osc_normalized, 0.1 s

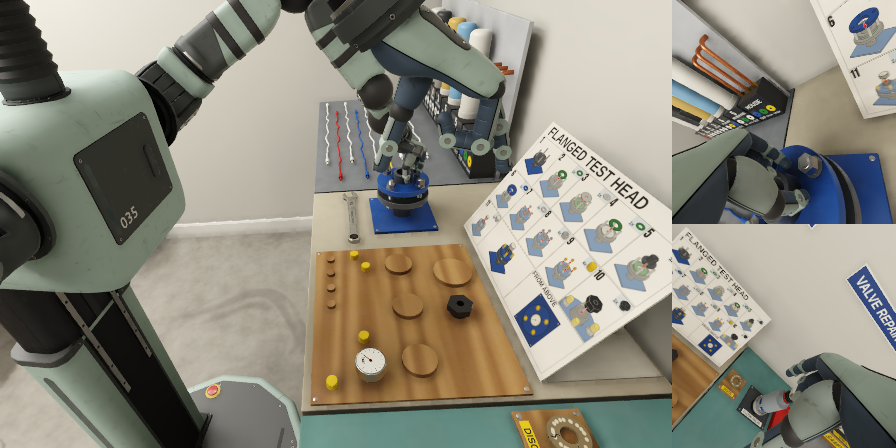R 509 -105 427, -1 0 -100, 100 1 -1, 61, tips 13 -11 103, 13 89 104, 5 37 62, -9 34 56. L 524 421 120, 0 0 -100, -60 -80 0, 18, tips 12 -18 105, 13 -60 106, 6 -37 62, -8 -34 56. Base. Camera 464 -390 573, -14 79 -59, 99 13 -6

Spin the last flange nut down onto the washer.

[0.000, 0.000, 0.000, 0.000, 0.000, 0.000, -0.50, 0.000, 0.000, 0.000, 0.000, 0.000, 0.000, 0.000, 0.000, 0.000, 0.000, 0.000, 0.000, -0.002, -0.026, 0.000, 0.000, 0.000, 0.000, 0.56, 0.000, 0.000, 0.000, 0.000, 0.000, 0.000, 0.000, 0.000, 0.000, 0.000, 0.000, 0.000, 0.000, 0.000, 0.000]
